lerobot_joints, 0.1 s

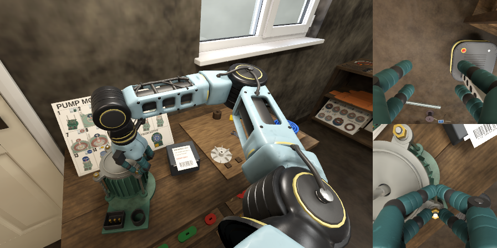R joints 108 54 -98 121 94 -96 -140, 413 -208 188, 7 -15 -99, -90 -44 0, 0, tips 18 -3 130, 19 7 131, -19 12 130, -19 -11 130. L joints 129 102 -101 128 -79 115 -60, 303 400 241, 0 0 -100, 0 -100 0, 56, tips 19 36 131, 19 -36 131, -19 -37 131, -19 36 131. Torso joints 620. Base. Head -49 37. Camera 109 -65 574, 52 -60 -61, -76 -65 0
{"right_j1.pos": 107.7, "right_j2.pos": 54.1, "right_j3.pos": -98.4, "right_j4.pos": 121.0, "right_j5.pos": 94.3, "right_j6.pos": -96.1, "right_j7.pos": -140.5, "right_grip.pos": 0, "right_thumb_x.pos": 18.5, "right_thumb_y.pos": -3.3, "right_thumb_z.pos": 130.0, "right_index_x.pos": 18.6, "right_index_y.pos": 6.6, "right_index_z.pos": 130.5, "right_middle_x.pos": -18.6, "right_middle_y.pos": 12.1, "right_middle_z.pos": 130.1, "right_ring_x.pos": -18.6, "right_ring_y.pos": -11.0, "right_ring_z.pos": 130.3, "left_j1.pos": 128.6, "left_j2.pos": 102.1, "left_j3.pos": -101.1, "left_j4.pos": 128.2, "left_j5.pos": -78.8, "left_j6.pos": 115.3, "left_j7.pos": -60.4, "left_grip.pos": 50, "left_thumb_x.pos": 18.8, "left_thumb_y.pos": 36.0, "left_thumb_z.pos": 131.0, "left_index_x.pos": 18.6, "left_index_y.pos": -36.4, "left_index_z.pos": 130.9, "left_middle_x.pos": -18.6, "left_middle_y.pos": -36.5, "left_middle_z.pos": 130.9, "left_ring_x.pos": -18.6, "left_ring_y.pos": 36.3, "left_ring_z.pos": 131.0, "t1.pos": 620.5, "forward.pos": 0.0, "left.pos": 0.0, "turn_left.pos": 0.0, "pan.pos": -49.4, "tilt.pos": 37.5}

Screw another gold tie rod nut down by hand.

{"right_j1.pos": 108.6, "right_j2.pos": 52.1, "right_j3.pos": -99.8, "right_j4.pos": 117.7, "right_j5.pos": 100.1, "right_j6.pos": -98.7, "right_j7.pos": -103.3, "right_grip.pos": 0, "right_thumb_x.pos": 18.5, "right_thumb_y.pos": 13.3, "right_thumb_z.pos": 120.3, "right_index_x.pos": 18.6, "right_index_y.pos": -18.7, "right_index_z.pos": 114.1, "right_middle_x.pos": -18.6, "right_middle_y.pos": -13.2, "right_middle_z.pos": 115.7, "right_ring_x.pos": -18.6, "right_ring_y.pos": 15.3, "right_ring_z.pos": 115.2, "left_j1.pos": 128.6, "left_j2.pos": 102.1, "left_j3.pos": -101.1, "left_j4.pos": 128.3, "left_j5.pos": -78.8, "left_j6.pos": 115.3, "left_j7.pos": -60.4, "left_grip.pos": 50, "left_thumb_x.pos": 18.8, "left_thumb_y.pos": 36.2, "left_thumb_z.pos": 131.0, "left_index_x.pos": 18.6, "left_index_y.pos": -36.6, "left_index_z.pos": 130.9, "left_middle_x.pos": -18.6, "left_middle_y.pos": -36.7, "left_middle_z.pos": 130.9, "left_ring_x.pos": -18.6, "left_ring_y.pos": 36.1, "left_ring_z.pos": 131.0, "t1.pos": 620.5, "forward.pos": 0.0, "left.pos": 0.0, "turn_left.pos": 0.0, "pan.pos": -49.3, "tilt.pos": 37.5}
